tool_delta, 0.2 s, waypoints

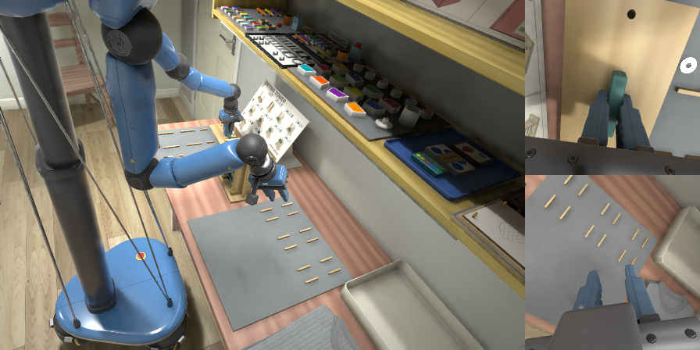R 157 645 685, 47 85 24, 87 -41 -28, 31. L -22 915 1380, 0 100 0, -90 0 -43, 15. Base. Camera 954, 11 64 76, 99 -17 0

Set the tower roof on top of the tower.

R500500500 L500500500500500500493 B500500500
